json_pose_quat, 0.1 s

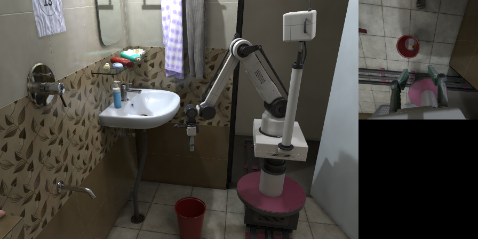R 549 174 647, -2 -1 -100, 27 -96 0, 54. Base. Camera 296 1839 1567, 18 -90 -40, -98 -19 -1
{"arm": {"position": [0.549, 0.174, 0.647], "rotation": [0.001, 0.991, 0.135, -0.011], "gripper": 0.054}, "base": [0.000, 0.000, 0.000]}

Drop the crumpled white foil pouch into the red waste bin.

{"arm": {"position": [0.553, 0.150, 0.715], "rotation": [-0.001, 0.994, 0.109, 0.029]}}
